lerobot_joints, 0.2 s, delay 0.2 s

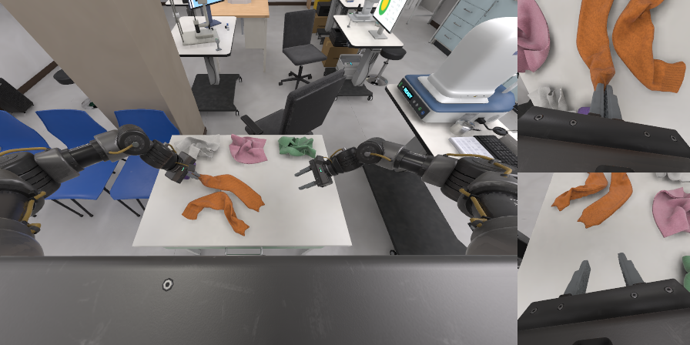R joints 57 46 -85 90 -43 15 22, 482 -178 909, -3 72 -69, 96 21 17, 50. L joints 60 49 -80 101 -60 -17 8, 506 270 914, 18 -28 -94, -80 51 -31, 3. Torso joints 871. Base. Camera 119 0 1553, 53 0 -85, 0 -100 0
{"right_j1.pos": 57.0, "right_j2.pos": 45.8, "right_j3.pos": -85.2, "right_j4.pos": 90.3, "right_j5.pos": -43.2, "right_j6.pos": 15.3, "right_j7.pos": 21.6, "right_grip.pos": 46, "left_j1.pos": 60.0, "left_j2.pos": 49.2, "left_j3.pos": -80.0, "left_j4.pos": 100.9, "left_j5.pos": -60.2, "left_j6.pos": -17.0, "left_j7.pos": 7.7, "left_grip.pos": 3, "t1.pos": 871.3, "forward.pos": 0.0, "left.pos": 0.0, "turn_left.pos": 0.0}

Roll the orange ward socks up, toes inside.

{"right_j1.pos": 57.0, "right_j2.pos": 45.8, "right_j3.pos": -85.2, "right_j4.pos": 90.3, "right_j5.pos": -43.2, "right_j6.pos": 15.3, "right_j7.pos": 21.6, "right_grip.pos": 46, "left_j1.pos": 56.0, "left_j2.pos": 52.2, "left_j3.pos": -83.1, "left_j4.pos": 97.7, "left_j5.pos": -51.4, "left_j6.pos": -16.6, "left_j7.pos": -18.8, "left_grip.pos": 2, "t1.pos": 871.3, "forward.pos": 0.1, "left.pos": 0.0, "turn_left.pos": 0.0}
